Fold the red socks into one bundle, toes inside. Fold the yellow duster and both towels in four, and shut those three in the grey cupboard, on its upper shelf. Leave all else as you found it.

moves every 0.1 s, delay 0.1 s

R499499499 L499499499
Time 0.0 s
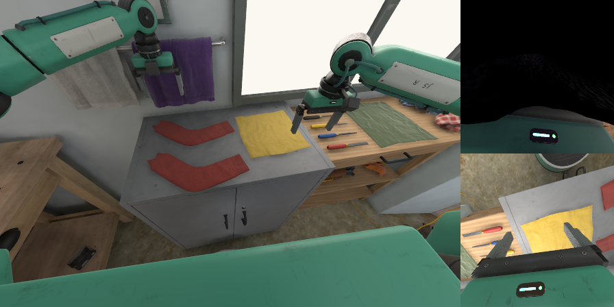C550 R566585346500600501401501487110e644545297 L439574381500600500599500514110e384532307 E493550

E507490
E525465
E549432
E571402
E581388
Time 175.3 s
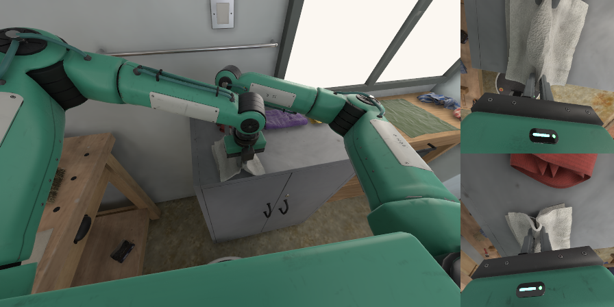C548 R500604363503599488597500523012e586563340 L508605332497599512597500523011e421526318 E492548

L500500499
hold
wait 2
R500486500501501500500e498490501 L499487498
R500473500501502500500e500474500 L498473499500501500500e497496497
R501462500500503500500e499466500 L498463499500503500500e494485493
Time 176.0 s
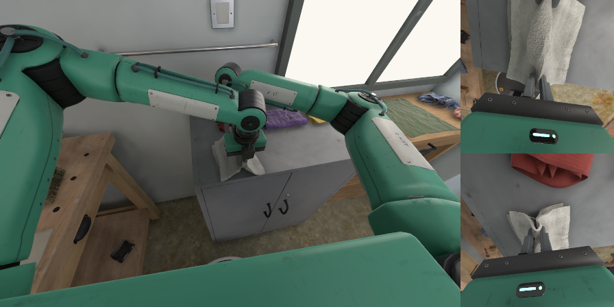C548 R500600363502599488597500522012e586561339 L508601332497599512597500523011e421525318 E492548

R501459501500504500500e499462498 L497461499500504500500
R503467503501507501500e502471497 L495469500501507501500
R506480504502511501500 L493483502502511501500
R508488506503515502500 L492492504503514502500
R509490507504517502500 L491495505504516503500
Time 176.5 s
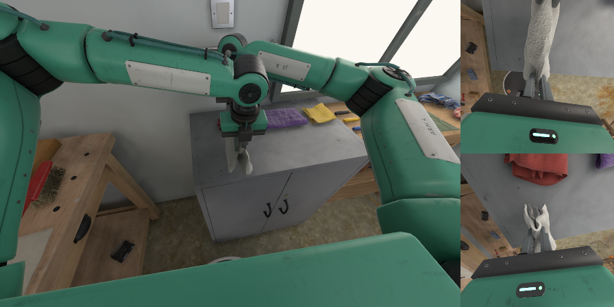C548 R502584365500599490600501509012e588545338 L506586333498599514600501509011e417518315 E492548

R511491507505518502500 L492496506505518503500
R511491507505518503500 L492496508505518503504
R511493507504517503500 L491497510504518503500
R511494507504517502500 L492498511504517502504
R510495507504518502504 L492499512504517502500e490502498
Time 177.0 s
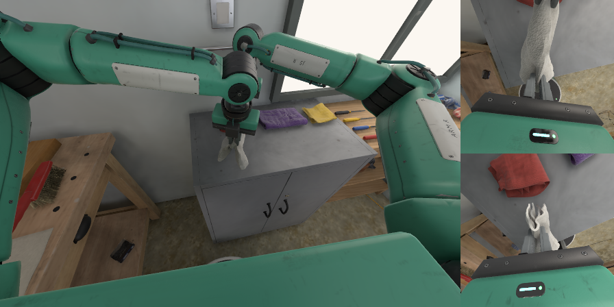C548 R508580369492600499597507477012e596543335 L502585338498597523597507476009e412518313 E492548

R510495506504518503500 L492499513505518503500
R511496505505518502500 L492499513505518503500
R511496503505517503500 L493500512504517503500
R510498503504517504500 L493500513504517504500
R509499502504516506500 L494499513505516506500
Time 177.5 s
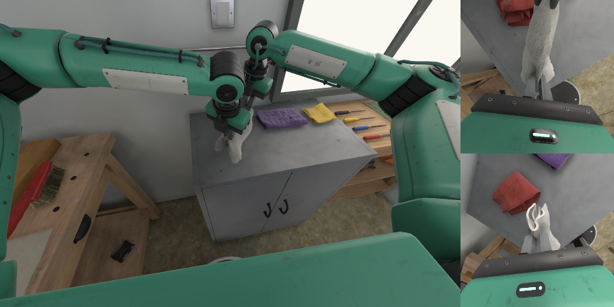C548 R515578372488599511584516447011e604542332 L498585345502595530584515447009e407520312 E492548

R509500502505516507500 L494499513506516507500
R509501501505516507500e517510492 L495499513506516508500
R508502500505516507500e517512492 L495500514505516507500
R508503500505516507500 L495500515505516507500
R507503500505516507500 L496501515506516507500
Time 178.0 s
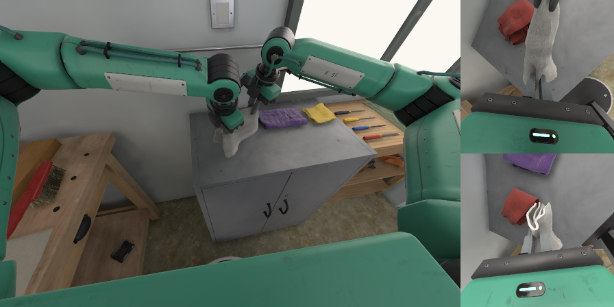C548 R519580374481595524561531427011e613546327 L495585354500592539561531427009e406521312 E492548

R507504499505516507500 L497501514506516507500
R507506499505516507500 L497501514505516507500e501500500
R506506499505516507500 L498501515505515507500
R505506499505515507500 L499501514505514507500
R504506499504513506500 L499501512505513506500
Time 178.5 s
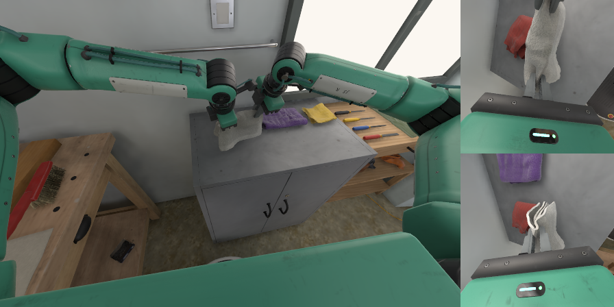C548 R523583374478589539532545417011e621550322 L494586362500588547533545417009e406521312 E492548

R502505498503510504500 L499501509504511504500
R502503498502507503500 L498501506502507503500
L499500503501504502500
hold
R499499499
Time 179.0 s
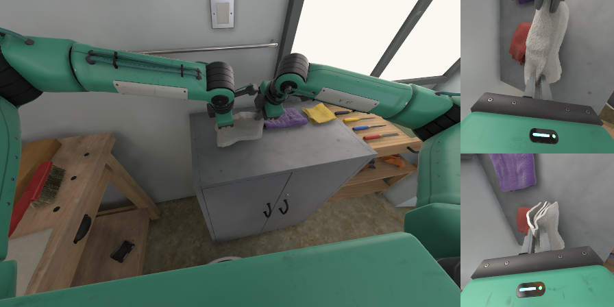C548 R525585374478586546518550415011e624553320 L494587366502586551517550415009e406522313 E492548

R498499499501501500500
hold
hold
hold
hold
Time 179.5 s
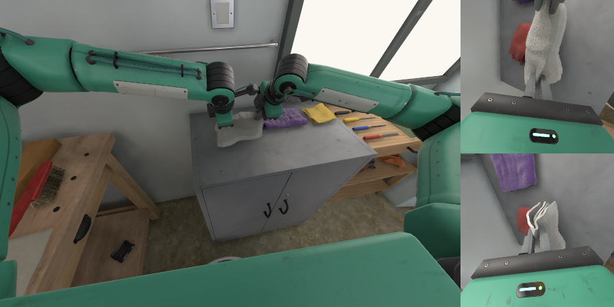C548 R525585374478586546518550415011e624553320 L494587366502586551518550415009e406522313 E492548

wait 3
R500505498 L499506498501500500500
R501512498501500500500 L498512497502500500500
R501516496503500501500 L499516495502500501500
R501516492504500501500e506506495 L499517492503500501500
R503513486 L500514486503500501500e502503502
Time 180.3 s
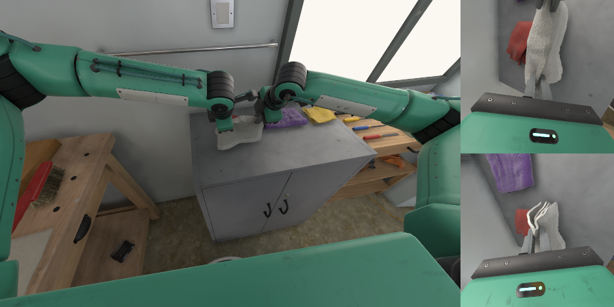C548 R525590373477585548518552416011e626555319 L494592366501585553518552416009e406524314 E492548

R503509480503500500500 L501509479503501500500e503498500
R503508477503500501500 L502507477503501500500e504500501
R504509477503500501500 L503509477503500501500e505503503
R504511479 L503512479e507504504
R504513480502500500500 L503513480502500501500e507504504
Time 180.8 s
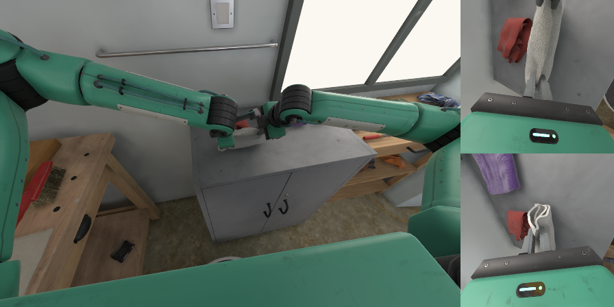C548 R527596364476582552517557419011e631557315 L495598356501582557517556419009e407524314 E492548

R503513481 L502514481e507506504
R503514481502500500500 L502515481502500500500e507508505
R503515482 L502515482e508508505
R502514483501500500500 L503514482501500500500
R502514484501501500500 L502514484501500501500
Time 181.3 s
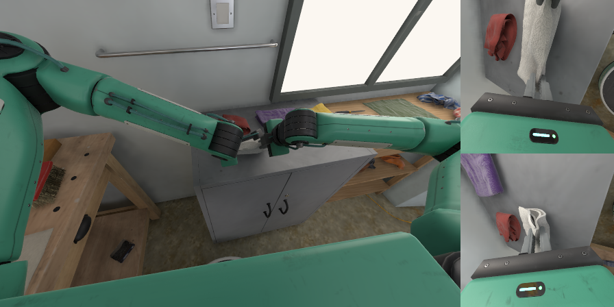C548 R530604354476580555517559421011e634561311 L497607346500580560517559421009e411527317 E492548

R502512486 L501513486
R502510489501500500500 L501510488
R501507492 L501506492501500500500
L500503495
hold
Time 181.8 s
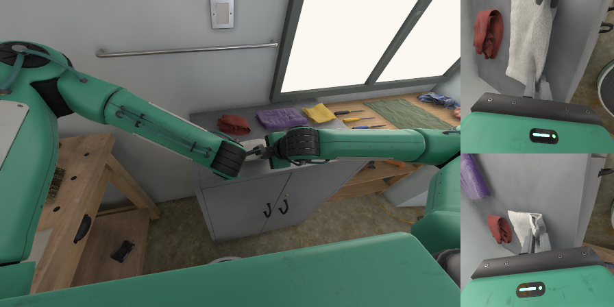C548 R531611348476579556516560422011e636565309 L498613340500579561516560422009e415530319 E492548

hold
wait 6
R499498501500500500511 L499498501500500500513
R498496503500500500523 L498496504500500500525
R498496504 L498495505
R498495503 L498495503
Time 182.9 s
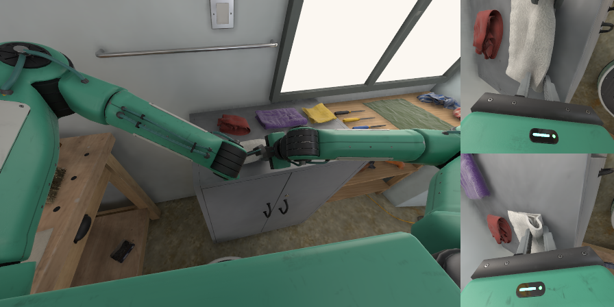C548 R531610349476579556516560422034e636565309 L498613341500579561516560422034e415530319 E492548

R500496495497500499500 L500496494497500499500
R502498486493500498500 L503497484493500498500
R503497480488500497500 L504497478489500498500
R504494478486500497504e499488502 L503494477487500497505e493498497
R505487481487500498500 L499486480488500497500
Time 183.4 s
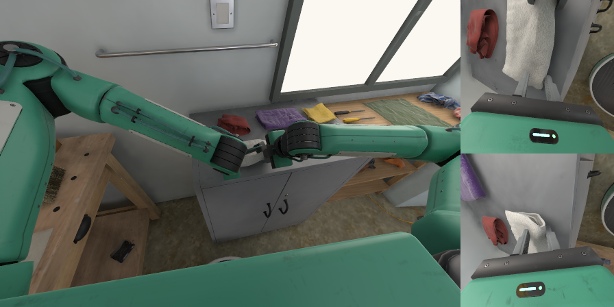C548 R532609345478585547518551416034e636563309 L499611336501585553517552416034e413530318 E492548

R507479485489500498504 L494477484491500498504
R509468489491500498500 L489468488493500499500
R510462493493500498500 L486465491493500499500
R508465496494500498500 L487468493495500499500
R506474498496500499500 L490476496496500499500
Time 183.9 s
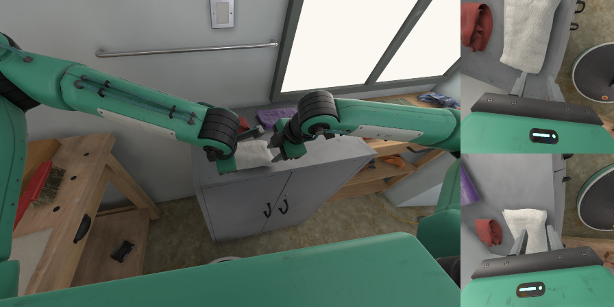C548 R536596338481594530519533408042e637555308 L496598329505593537519536409043e404524313 E492548

R503485500498500500500 L494486498
R501495500499500500503
hold
hold
hold
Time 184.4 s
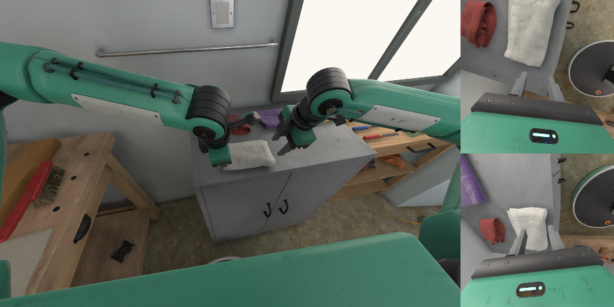C548 R538589337482595526520529406045e638552307 L493591328506594534519532407043e399521310 E492548

R499499498
L499499499
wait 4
L499499500
hold
hold
hold
B499498500
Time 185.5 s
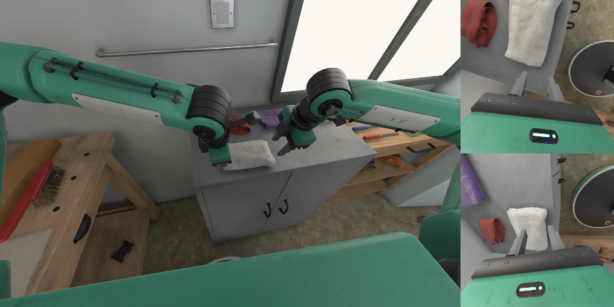C548 R538589337482595526520529406045e638552307 L493591328506594534519532407043e399521310 E492548

B496492501
B491483502
B486473503
B482464504
B479457505
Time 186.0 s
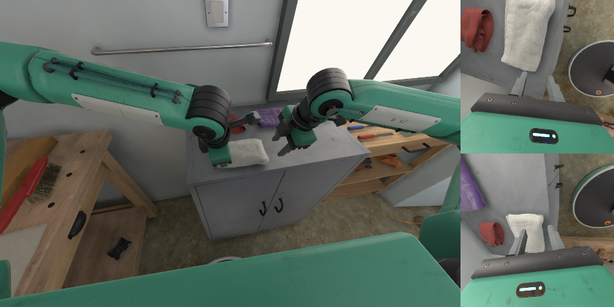C548 R539589337482595526520529406045e637552307 L494591328506594534519532407043e398521311 E492548

B476451505
B473446506
B471443507
B470441507
B469440506
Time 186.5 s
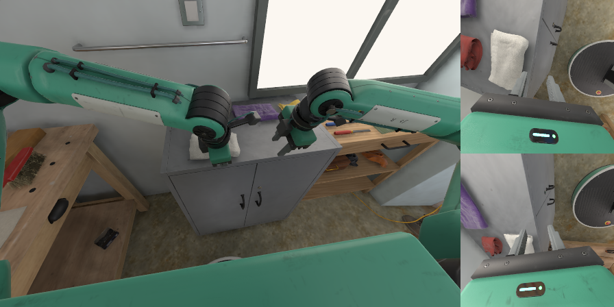C548 R538589337482595526520529406045e635552307 L493591328506594534519532407043e396521312 E492548

B469440506
B471442506
B473446506
B475451506
B478457505
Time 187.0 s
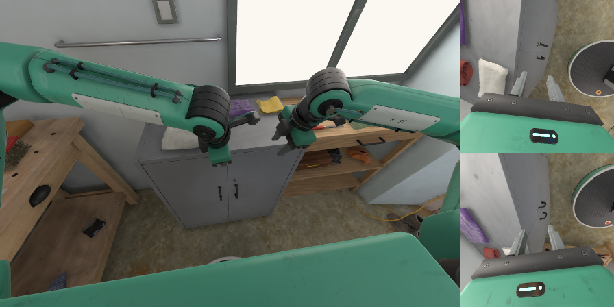C548 R538589337482595526520529406045e635552308 L493591328505594534519532407043e396521312 E492548

B482464504
B486472503
B490481502
B495491501
hold
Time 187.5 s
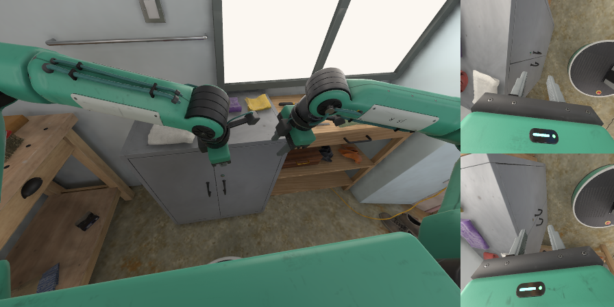C548 R537589338482595526520529406045e636552308 L492591328505594534519532407043e397522311 E492548

hold
hold
hold
hold
hold
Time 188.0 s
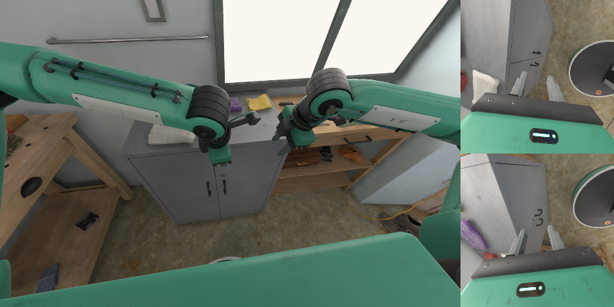C548 R538589337482595526520529406045e638552307 L493591328506594534519532407043e399521310 E492548

hold
hold
E507507
E522520
E534530
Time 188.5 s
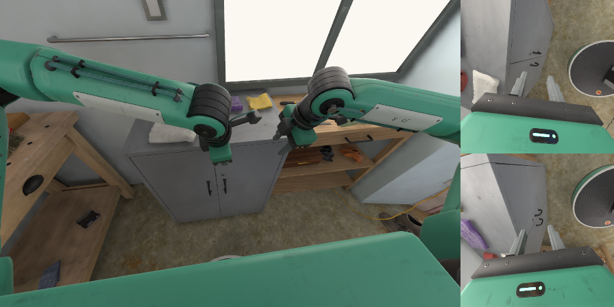C549 R540589337482595526518529406045e639552305 L495591328506594534518532407043e401521312 E493549

E532527
hold
hold
hold
hold
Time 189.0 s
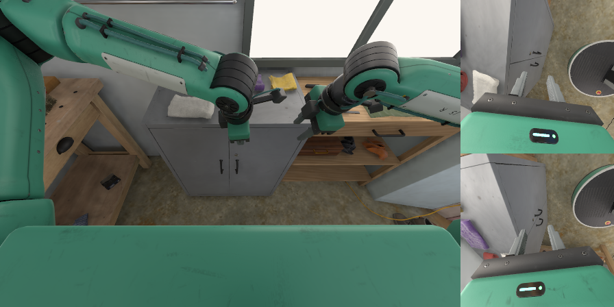C555 R553587333486595528506529405045e647550288 L507589330510594533506532406043e412519325 E500555

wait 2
L491507497502503502500
L483515496505507504500
L474524495507511507500
L469529495508513509500
L468532496509514509500
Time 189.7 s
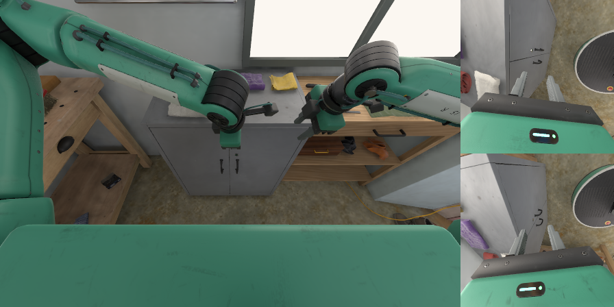C555 R553587333486595528506529405045e647550288 L501595329508592538495538408043e408521325 E500555

L470532497509514509500
L472531497509514509500e493510500
L473532498509514509500e494511501
L476532498509514509500e497514503
L478532499509514509503
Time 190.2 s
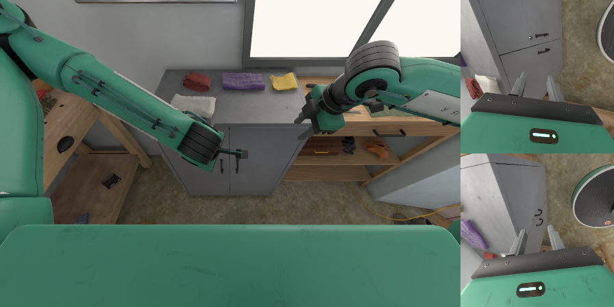C555 R553587333486595528506529405045e647550288 L485613328504586551464549421043e403527325 E500555

L480533500509514509500
L482532500510514509500
L485532500510514509500e498533506
L488532500509514509500e490545503
L490533501509514509500e488549500
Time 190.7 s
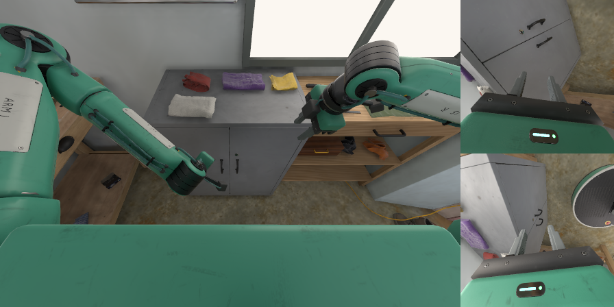C555 R553587333486595528506529405045e647550288 L474633328506575565434552446046e401545328 E500555

Re499499501 L493533501510514509500e488550498
L497532501510514509500e489549495
L499532501509514509500e490544493
L501533504509514509500e490541491
L502534506510514509500e489539490
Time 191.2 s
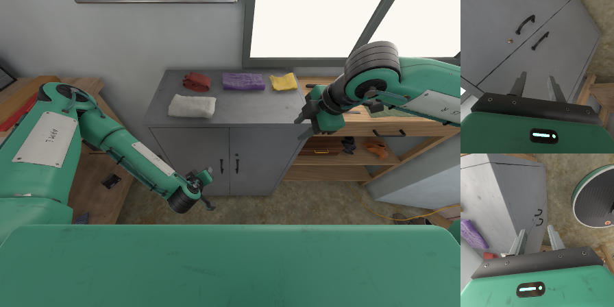C555 R553587333486595528506529405045e648549288 L472650329511566574416546472046e397566327 E500555

L502534509510514509500e490536488
L503533512509514509500e490532487
L504533515509515508500e491529486
L505534516509515508500e492529485
L506534518509514509500e493530484
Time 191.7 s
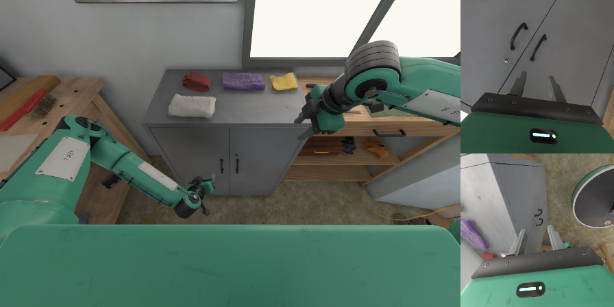C555 R553587333486595528506529405045e647549288 L474668335522556580405533503046e392585320 E500555

L508534520509514509500e493531482
L509535522510515509500e495533480
L510534523509514508500e498532480
L511531521508513507500e502529483
L511528519507512507500e509521491
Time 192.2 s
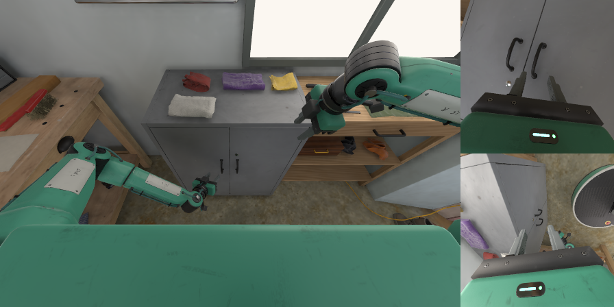C555 R553587333486595528506529405045e648549288 L478688346534546582406512532046e389603310 E500555

L510522516506509506500e513513499
L508514512504506504500e510510499
L504507506502503501500e504507498
L500501501501501500500e501502499
L500499499
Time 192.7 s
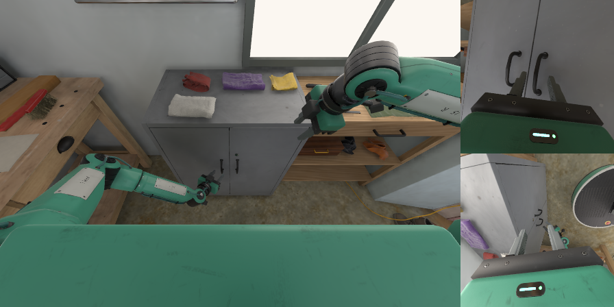C555 R553587333486595528506529405045e647549288 L482699354542542580411500546046e393610307 E500555

hold
hold
hold
hold
L500499500
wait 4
R498500499500499500500
R495502499499496501500
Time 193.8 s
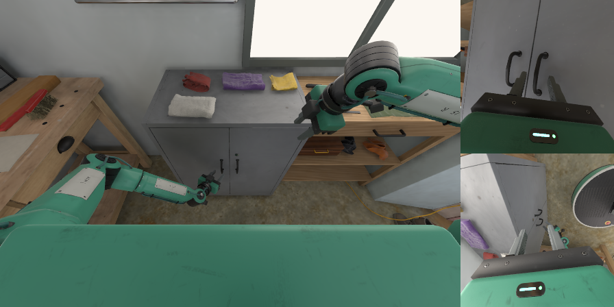C555 R553587333486595528507529405045e647549288 L483699354542542580412500547046e394610307 E500555

R491505498499493502500
R487508498498491503500
R484509498498489504500
R481511498498486506500e496504505
R478513497498484507500e497503505
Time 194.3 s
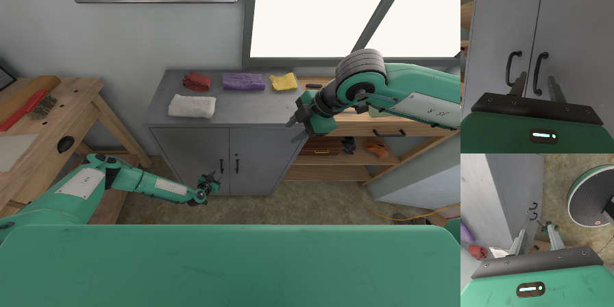C555 R545592332475595520523526406045e646552291 L483699354542542580412500547046e394610307 E500555

R475513497499482508500e496505507
R473515496500481509500e495509508
R471516496500480511500e494511509
R469517496501480513500e495512508
R467516497503480514500e493512510
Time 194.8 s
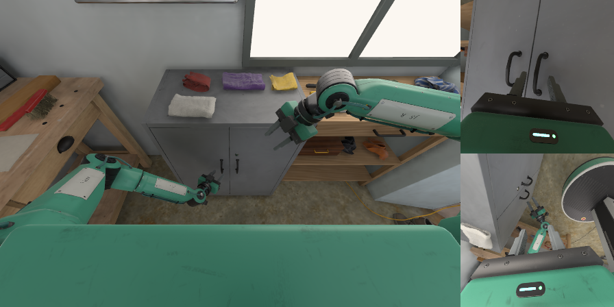C555 R532600331455589508548531418045e644555294 L483699354542542580412500547046e394610307 E500555

R467516497505480515500e492514510
R467516498507481517500e492515509
R467516499509483518500e492514509
R468517502511485518500e492517509
R470518504513487518500e490519509
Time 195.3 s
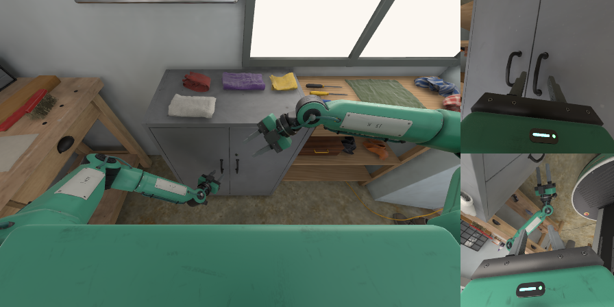C555 R512610331428569496560559446045e639564300 L483699354542542580412500547046e394610307 E500555

R472519506515490518500e491518508
R474520507517493517500e490518508
R477523509519496515500e490520507
R481526511521499513500e489522506
R485528513523501511500e489522505
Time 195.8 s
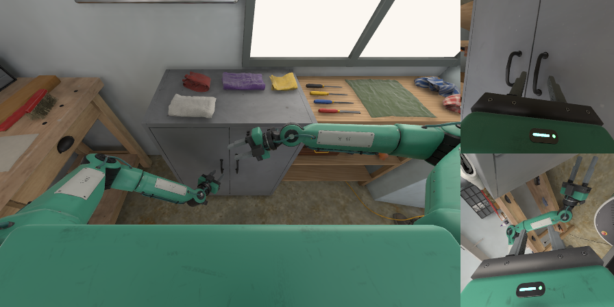C555 R500621335412547502545585474045e634572304 L483699354542542580412500547046e394610307 E500555

R489531513524503507500e488521505
R493534513524505504500
R496536513524507501500e488522504
R500538512524508497500e487517506
R505540511524509493500e488518503
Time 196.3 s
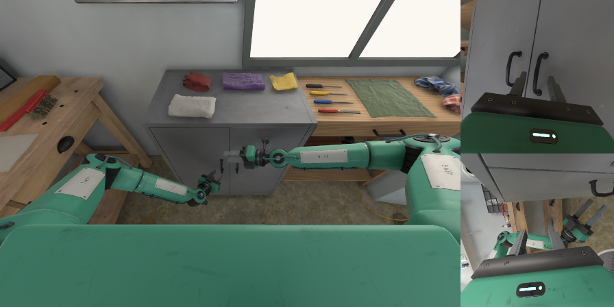C555 R495639343409532527536593511045e628584306 L483699354542542580412500547046e394610307 E500555

R508541507524509490500e488521501
R512542505523509487500e489520500
R514541503521508485500e488519500
R515539501520507484500e489518499
R516538499518507482500e489518499
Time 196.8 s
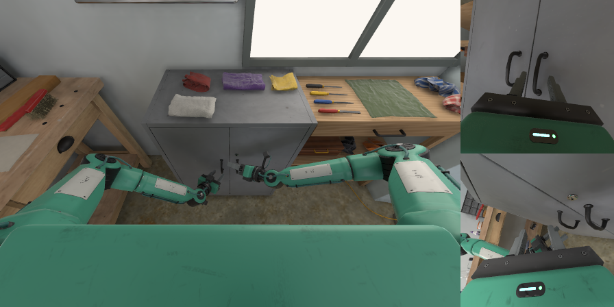C555 R501662347422533554558571540045e622595306 L483699354542542580412500547046e394610307 E500555

R518536497516506481500e490516499
R519533495515505481500e491515498
R518529494513504481500e491514498
R518526493511504482500
R516523492510503483500
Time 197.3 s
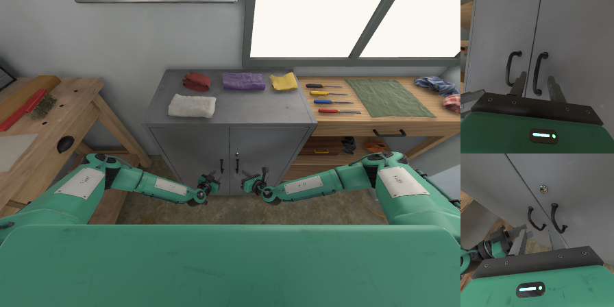C555 R511680345441539571581534548045e617603305 L483699354542542580412500547046e394610307 E500555

R515520493508502484500
R513516493507502486500
R511513494505502489500
R509510494504501491500
R507507496503501493500
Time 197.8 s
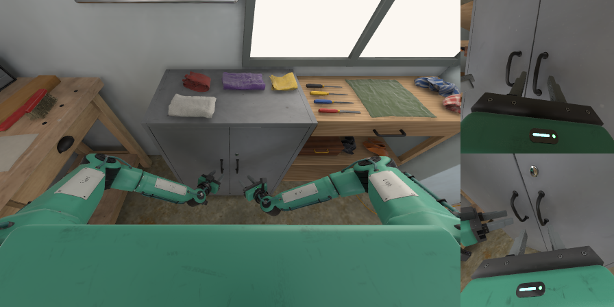C555 R518690342455542579588506548045e614608304 L483699354542542580412500547046e394610307 E500555

R504504497502501496500
hold
hold
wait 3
R501499500
hold
